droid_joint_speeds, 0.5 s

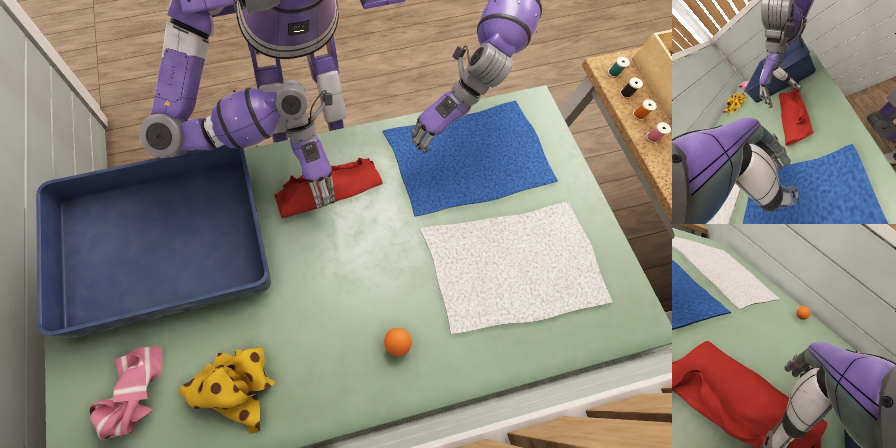R joints 76 35 -73 135 22 -98 73, 403 -36 62, 0 0 -100, 99 15 0, 96, tips 15 -12 123, 21 106 124, 4 106 125, -12 107 122. L joints 125 87 -111 126 106 -48 -42, 370 242 104, 0 0 -100, -34 94 0, 30, tips 15 -24 124, 21 -69 125, 4 -69 125, -13 -69 122. Torso joints 404. Base. Camera 899 -129 1040, -36 10 -93, 25 97 1

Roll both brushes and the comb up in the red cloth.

[-0.11, 0.02, -0.13, -0.10, -0.20, 0.15, 0.05, 0.00, 0.000, 0.000, 0.000, 0.000, 0.000, 0.000, 0.000, 0.000, 0.000, 0.000, 0.000, 0.000, 0.00, 0.00, 0.00, 0.00, 0.00, 0.00, 0.00, 0.69, 0.000, 0.000, 0.000, 0.000, 0.000, 0.000, 0.000, 0.000, 0.000, 0.000, 0.000, 0.000, -0.001, 0.000, 0.000, 0.000]
